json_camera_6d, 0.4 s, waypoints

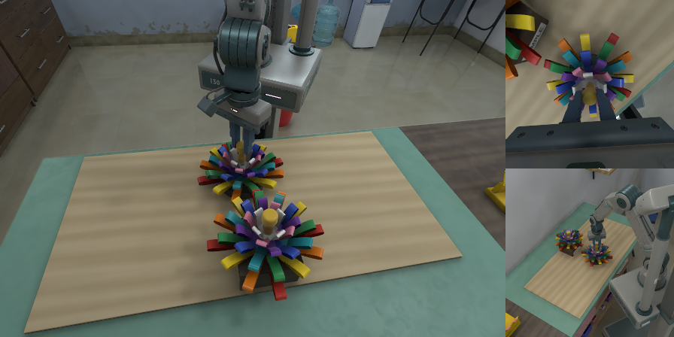R -24 -53 600, -4 68 74, -80 -46 38, 24. Base. Camera 545, 4 -67 -74
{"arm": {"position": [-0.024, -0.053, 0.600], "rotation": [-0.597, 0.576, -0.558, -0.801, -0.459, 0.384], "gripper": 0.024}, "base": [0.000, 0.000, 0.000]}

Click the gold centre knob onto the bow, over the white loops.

{"arm": {"position": [-0.025, -0.038, 0.616], "rotation": [-0.597, 0.579, -0.555, -0.801, -0.462, 0.381], "gripper": 0.011}, "base": [0.000, 0.000, 0.001]}
